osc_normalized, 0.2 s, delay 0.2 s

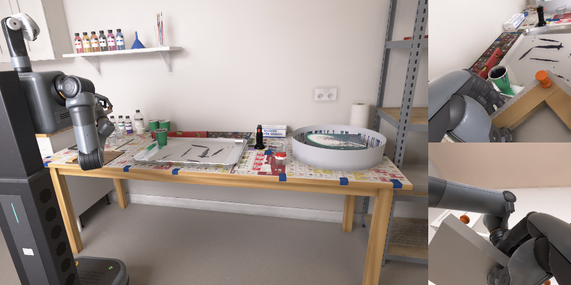R 462 18 313, 68 69 -26, 18 19 97, 9, tips 16 31 123, 24 56 124, 6 57 124, -14 58 120. L 580 18 299, -19 -19 -96, -70 71 0, 26, tips 17 -31 123, 26 -74 124, 6 -74 124, -14 -43 56. Base. Camera -928 -974 603, 93 19 -31, 18 -98 -6

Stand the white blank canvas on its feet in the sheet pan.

[-0.001, -0.003, 0.000, 0.000, 0.000, 0.000, 1.00, 0.000, 0.000, 0.000, 0.000, 0.000, 0.000, 0.000, 0.000, 0.000, 0.000, 0.000, 0.000, -0.003, -0.001, 0.000, 0.000, 0.000, 0.000, 0.75, 0.000, 0.000, 0.000, 0.000, 0.000, 0.000, 0.000, 0.000, 0.000, 0.000, 0.000, 0.000, 0.113, -0.002, -0.066]
